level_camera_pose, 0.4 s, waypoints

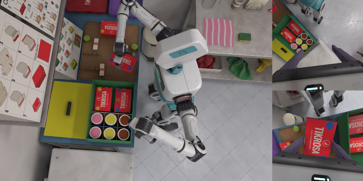R -48 1629 714, 6 99 13, -40 14 -91, 114. L 63 1342 170, 0 100 0, 79 0 -61, 128. Base. Camera 1836, 3 96 29, 100 -3 0
R488907428506599513460514409114 L516835292500600500579500439128 B500500500

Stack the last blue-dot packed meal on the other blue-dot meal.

R488901406510599509425514435108
